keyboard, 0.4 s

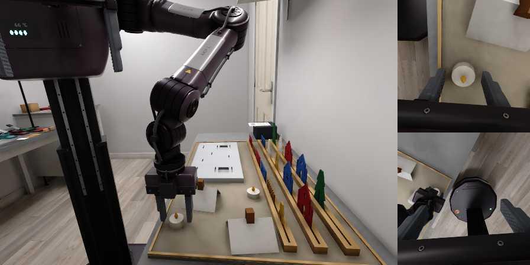R -166 -29 253, 0 100 0, -89 0 -45, 110. L -76 315 390, 0 100 0, 99 0 -13, 54. Base. Camera 349, -2 27 96, 100 7 0

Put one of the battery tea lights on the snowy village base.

L> f1 x22
